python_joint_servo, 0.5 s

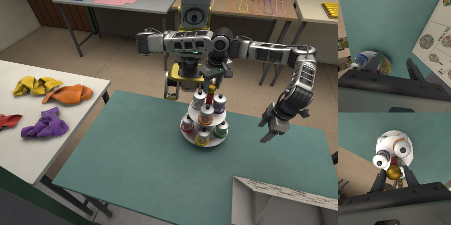R joints 118 -9 -83 67 -65 103 -138, 369 115 311, -1 0 -100, 63 -78 0, 47. L joints 117 58 -111 82 -67 91 -69, 479 337 202, -1 -17 -99, 100 -3 -1, 68. Torso joints 338. Base. Camera 967 53 832, -64 -13 -76, -18 98 -2
right.servo_j([2.053, -0.153, -1.441, 1.173, -1.137, 1.795, -2.412])
right.gripper.move(0.047)
left.servo_j([2.036, 1.007, -1.936, 1.434, -1.172, 1.585, -1.203])
left.gripper.move(0.068)
torso.move(0.338)
base.move(0.000, 0.000, 0.000)

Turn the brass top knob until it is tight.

right.servo_j([2.051, -0.151, -1.438, 1.177, -1.141, 1.796, -2.437])
right.gripper.move(0.029)
left.servo_j([2.036, 1.006, -1.936, 1.434, -1.172, 1.584, -1.203])
